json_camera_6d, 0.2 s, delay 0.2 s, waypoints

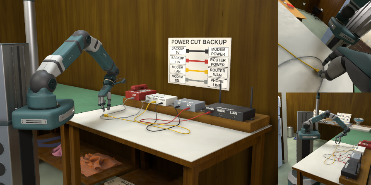R -191 93 1820, 11 99 10, -59 14 -80, 11, tips 15 28 125, 15 66 126, 7 44 75. Base. Camera 453, -1 -98 -17
{"arm": {"position": [-0.191, 0.093, 1.820], "rotation": [0.801, -0.028, -0.598, -0.589, 0.143, -0.795], "gripper": 0.011, "thumb": [0.015, 0.028, 0.125], "index": [0.015, 0.066, 0.126], "middle": [0.007, 0.044, 0.075]}, "base": [0.000, 0.000, 0.000]}

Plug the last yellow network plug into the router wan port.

{"arm": {"position": [-0.192, 0.126, 1.826], "rotation": [0.800, -0.027, -0.599, -0.589, 0.146, -0.795], "gripper": 0.012, "thumb": [0.015, 0.028, 0.124], "index": [0.015, 0.066, 0.126], "middle": [0.007, 0.044, 0.075]}, "base": [0.000, 0.000, 0.000]}
